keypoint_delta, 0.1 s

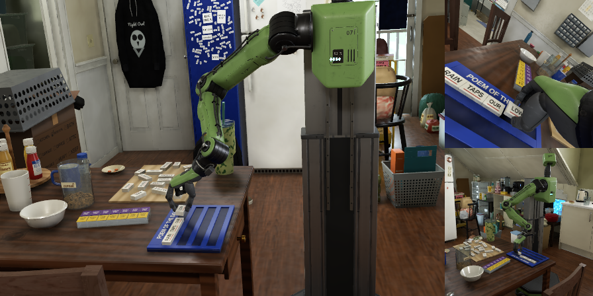R -175 603 1414, -10 99 3, -98 -10 16, 22, tips 15 28 124, 24 65 125, 6 65 125, -10 44 56. Base. Camera 653, -2 28 96, 100 7 0

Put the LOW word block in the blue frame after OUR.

R499504501488499500516502495t501511497i499495498m499494498r500500500 B500500500
